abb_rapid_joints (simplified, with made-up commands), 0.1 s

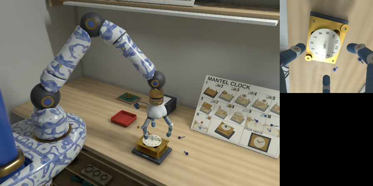R joints 29 33 -27 108 22 43 -52, 340 -347 119, 1 -2 -100, 96 -29 1, 95, tips 0 -56 146, 48 28 147, -48 28 146. Torso joints 557. Base. Camera -446 -791 766, 74 50 -45, 56 -83 0
MoveAbsJ [29.4,33.1,-27.4,108.4,21.5,42.6,-51.7], v10, fine, tool0;
g_MoveTo 95.4;
Set_thumb [0.0,-55.9,146.4];
Set_index [47.9,27.8,146.7];
Set_middle [-48.3,27.9,146.4];
Set_torso [557.2];
Set_base [0.0,0.0,0.0];

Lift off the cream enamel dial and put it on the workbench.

MoveAbsJ [27.7,33.4,-28.7,111.5,23.5,40.6,-45.4], v150, fine, tool0;
g_MoveTo 95.8;
Set_thumb [0.0,-56.3,146.8];
Set_index [49.0,28.5,147.1];
Set_middle [-48.2,27.7,146.1];
